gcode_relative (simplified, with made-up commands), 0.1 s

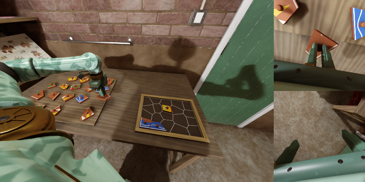R 402 -364 1000, 1 1 -100, 42 91 1, 110. L 380 473 891, 0 0 -100, 89 46 0, 12. Base. Head 37 42. Camera 173 51 1287, 59 45 -67, 60 -80 0

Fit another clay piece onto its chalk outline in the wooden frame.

T2 G91 G1 X6.0 Y-8.6 Z0.2 A-0.2 B-0.1 C4.4 S0.3
